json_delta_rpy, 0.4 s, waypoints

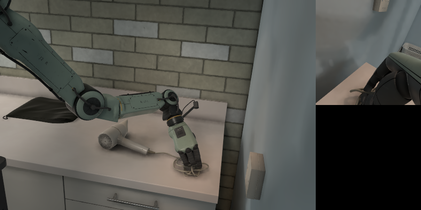R 448 -518 38, 13 -40 -91, -95 -31 0, 0, tips 20 48 146, 22 68 148, 8 53 81, -14 49 73. Camera -589 -576 671, 91 19 -37, 23 -97 4

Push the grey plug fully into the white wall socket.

{"arm": {"position": {"x": -1.6, "y": 2.7, "z": 38.0}, "rotation": {"roll": -0.6, "pitch": -0.3, "yaw": 2.4}, "grip": 0.17, "thumb": {"thumb_x": -0.6, "thumb_y": -20.2, "thumb_z": 1.9}, "index": {"index_x": -2.0, "index_y": 14.9, "index_z": 1.3}, "middle": {"middle_x": 0.0, "middle_y": -1.4, "middle_z": 7.0}, "ring": {"ring_x": 0.0, "ring_y": -0.8, "ring_z": 6.7}}}
